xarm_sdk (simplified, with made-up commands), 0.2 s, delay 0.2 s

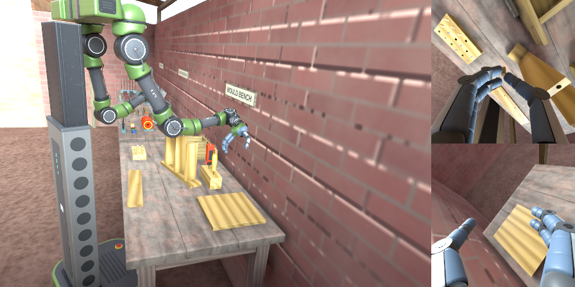R 474 -494 321, -65 -49 -57, -35 87 -35, 94, tips 0 -56 145, 12 55 147, -12 55 147. L 486 184 256, -2 5 -100, 41 -91 -5, 1, tips 0 10 146, 12 -9 147, -12 -8 147. Base. Camera -457 -1317 745, 66 68 -31, 73 -67 8
right.set_servo_cartesian([473.7, -493.6, 321.1, -148.9, -47.8, 178.0])
right.set_gripper_position(635)
right.move_thumb(0.0, -56.4, 145.3)
right.move_index(11.5, 55.3, 146.7)
right.move_middle(-11.5, 54.6, 146.7)
left.set_servo_cartesian([485.9, 183.8, 255.9, -177.2, -0.2, 24.1])
left.set_gripper_position(8)
left.move_thumb(0.0, 9.5, 145.5)
left.move_index(11.5, -9.1, 147.4)
left.move_middle(-11.5, -8.3, 146.5)
base.move(0.0, 0.0, 0.0)

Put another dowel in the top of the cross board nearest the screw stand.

right.set_servo_cartesian([473.7, -493.8, 320.9, -148.9, -47.8, 178.0])
right.set_gripper_position(637)
right.move_thumb(0.0, -57.0, 145.9)
right.move_index(11.5, 55.0, 146.7)
right.move_middle(-11.5, 54.9, 146.6)
left.set_servo_cartesian([510.9, 97.7, 304.5, -179.7, 0.2, 22.3])
left.set_gripper_position(0)
left.move_thumb(0.0, 7.7, 144.9)
left.move_index(11.5, -6.1, 146.4)
left.move_middle(-11.5, -8.9, 146.4)
base.move(0.1, 0.1, 0.0)
